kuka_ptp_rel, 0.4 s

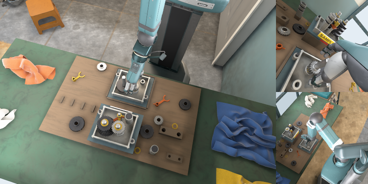R joints 8 48 127 -31 0, 520 -52 108, 0 0 -100, 99 -14 0, 80, tips 15 -1 124, 24 94 125, 6 94 125. Torso joints 781. Base. Camera 864 81 858, -38 -13 -92, -38 93 3

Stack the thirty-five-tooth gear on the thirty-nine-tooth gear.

PTP_REL {A1 1.01, A2 -8.33, A3 -4.45, A4 12.62, A5 0.43}
GRIP(79.7)
